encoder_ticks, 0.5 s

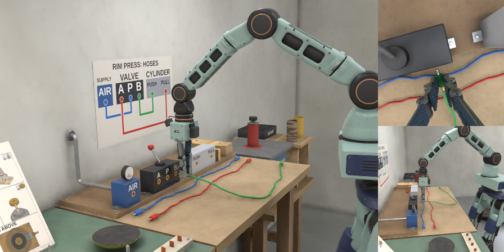R joints 0 51 -6 83 6 46 6, 610 -39 69, 1 0 -100, -24 -97 0, 14. Torso joints 431. Base. Camera 155 1370 511, 29 -94 -19, -96 -29 -2
2048,2630,1981,2989,2119,2567,2118,14,431,0,0,2048

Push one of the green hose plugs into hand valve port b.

2057,2660,1981,2928,2118,2600,2114,0,431,0,0,2048
